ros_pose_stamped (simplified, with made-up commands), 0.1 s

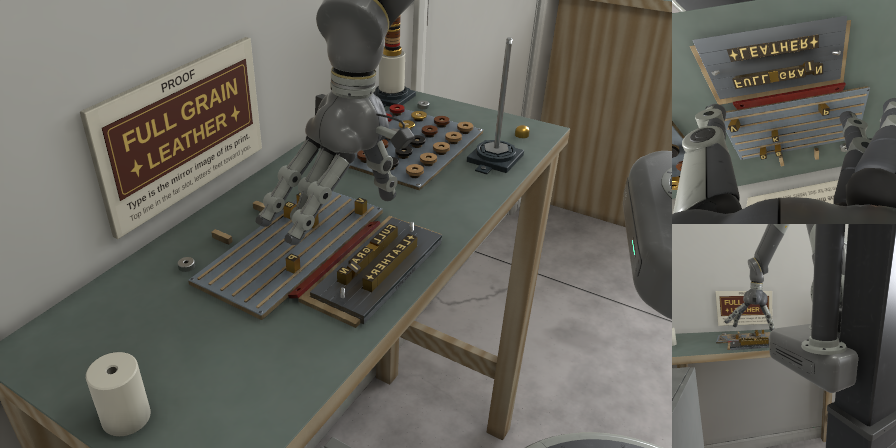R 551 34 89, 6 9 -99, 52 85 11, 152, tips 0 -93 176, 30 124 157, 0 91 178, -30 124 157. Base. Camera 333 833 631, 23 -79 -57, -97 -26 -3
pose: {position: {x: 0.5508, y: 0.0340, z: 0.0886}, orientation: {x: 0.269, y: 0.962, z: 0.052, w: 0.015}}
gripper: {position: 0.1523}
thumb: {thumb_x: 0.0000, thumb_y: -0.0929, thumb_z: 0.1759}
index: {index_x: 0.0303, index_y: 0.1245, index_z: 0.1568}
middle: {middle_x: 0.0000, middle_y: 0.0907, middle_z: 0.1780}
ring: {ring_x: -0.0303, ring_y: 0.1244, ring_z: 0.1568}
base: {forward: 0.0000, left: 0.0000, turn_left: 0.000}

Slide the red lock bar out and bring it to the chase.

pose: {position: {x: 0.5462, y: 0.0168, z: 0.0763}, orientation: {x: 0.191, y: 0.979, z: 0.064, w: 0.016}}
thumb: {thumb_x: 0.0000, thumb_y: -0.0930, thumb_z: 0.1762}
index: {index_x: 0.0303, index_y: 0.1238, index_z: 0.1574}
middle: {middle_x: 0.0000, middle_y: 0.0908, middle_z: 0.1783}
ring: {ring_x: -0.0303, ring_y: 0.1244, ring_z: 0.1573}
base: {forward: -0.0001, left: 0.0000, turn_left: 0.000}
